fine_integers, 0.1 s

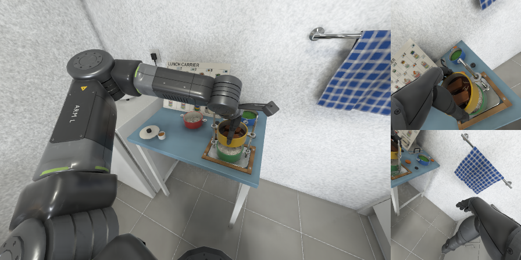R 395 -341 1101, 0 0 -100, 97 26 0, 96, tips 15 -12 123, 21 106 124, 4 106 125, -13 107 122, -28 104 102. L 505 156 940, 0 0 -100, -99 -14 0, 96, tips 15 8 124, 21 -112 120, 4 -113 121, -12 -109 120, -28 -105 102. Base. Head 34 35. Camera 142 49 1281, 59 46 -66, 55 -83 -9
39462,-34108,110083,19145,24894,52,9600,1496,-1204,12306,2111,10565,12424,395,10633,12532,-1254,10668,12163,-2815,10435,10223,50544,15595,93952,23708,-20601,-37,9600,1465,836,12386,2096,-11229,12007,390,-11278,12086,-1243,-10931,12023,-2776,-10536,10157,0,0,0,5950,6043

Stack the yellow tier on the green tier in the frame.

39431,-34109,110120,19144,24895,70,9600,1492,-1200,12307,2112,10562,12425,393,10631,12533,-1256,10665,12164,-2816,10434,10224,50516,15552,90743,23720,-20602,-24,9082,1430,-2352,12683,1943,-9507,12513,461,-10381,12266,-1092,-10132,12226,-2781,-10595,10120,1,0,0,5950,6043
